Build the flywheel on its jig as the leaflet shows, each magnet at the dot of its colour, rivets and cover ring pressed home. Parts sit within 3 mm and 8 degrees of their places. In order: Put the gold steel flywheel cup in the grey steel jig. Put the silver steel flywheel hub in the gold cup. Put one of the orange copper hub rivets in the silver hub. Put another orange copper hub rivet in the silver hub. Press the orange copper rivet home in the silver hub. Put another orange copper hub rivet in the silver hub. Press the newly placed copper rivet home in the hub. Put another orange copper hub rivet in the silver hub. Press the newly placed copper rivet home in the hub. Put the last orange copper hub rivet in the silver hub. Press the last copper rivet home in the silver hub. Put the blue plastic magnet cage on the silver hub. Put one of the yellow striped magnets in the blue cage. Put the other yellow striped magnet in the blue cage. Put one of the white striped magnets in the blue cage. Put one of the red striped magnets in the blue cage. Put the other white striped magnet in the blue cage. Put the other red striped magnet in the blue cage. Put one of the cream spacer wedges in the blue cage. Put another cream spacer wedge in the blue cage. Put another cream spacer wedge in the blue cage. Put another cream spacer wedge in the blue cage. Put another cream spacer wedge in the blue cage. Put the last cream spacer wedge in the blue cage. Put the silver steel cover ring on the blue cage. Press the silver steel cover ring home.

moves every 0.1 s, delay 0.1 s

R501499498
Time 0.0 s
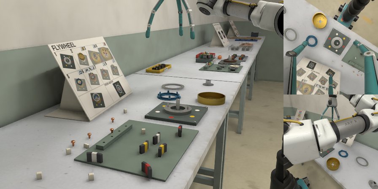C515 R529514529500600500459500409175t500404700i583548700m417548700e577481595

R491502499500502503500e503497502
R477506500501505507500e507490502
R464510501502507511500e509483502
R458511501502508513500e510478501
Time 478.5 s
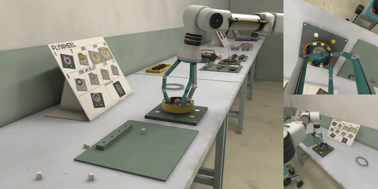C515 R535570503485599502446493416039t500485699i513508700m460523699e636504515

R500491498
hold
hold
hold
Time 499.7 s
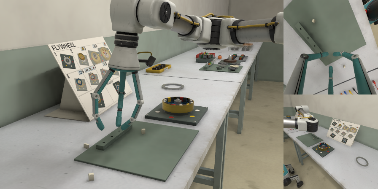C515 R483565431489599494503494400039t500484700i513508699m460523699e557511497

R479499450500511501500
R481502453500510501500
R482507456500509501500
R483523459499509501500
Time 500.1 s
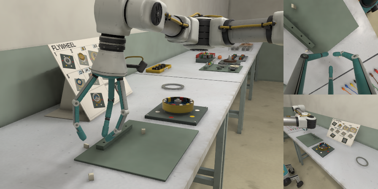C515 R477565416488599495491493401039t500484700i513508699m460523699e545510486

R486537463499508501500
R491537475
R496525487
R499511495500501501500
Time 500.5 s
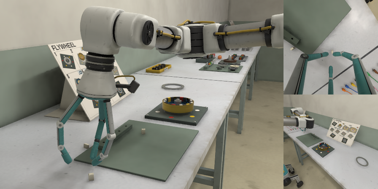C515 R471575402487599495480493402039t500484700i513508699m460524699e538516476

R501504498
hold
hold
hold
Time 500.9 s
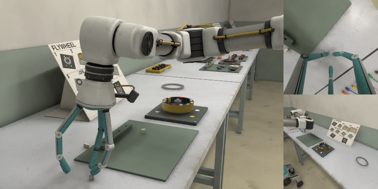C515 R470578401486599495479493402039t500484700i513508699m460524699e538518475

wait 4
R501501499500501499500
R501504499501502499500
R501507499
R500508498
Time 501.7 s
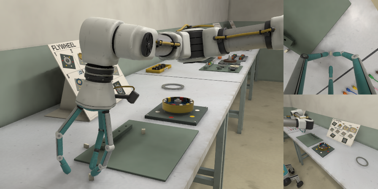C515 R471579401487599496478493403039t500484700i513508699m460524699e538518475

R500506498
hold
hold
R501499499
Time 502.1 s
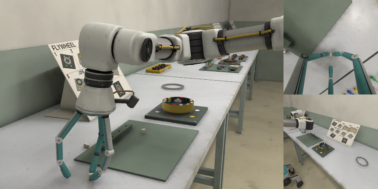C515 R471582401487599496478493403039t500484700i513508699m460524699e538519474

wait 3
Rt500501500i499499500
hold
hold
Rt500501500i499499500
hold
Rt500501500i499499500
Rt500501500i499499500
Ri498499500
Rt500501500
Rt500501500
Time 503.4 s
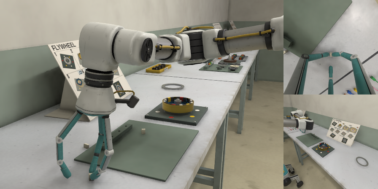C515 R471582401487599496478493403035t500487700i510506699m460524699e538519475

Ri498499500
Rt500501500
hold
Rt500501500
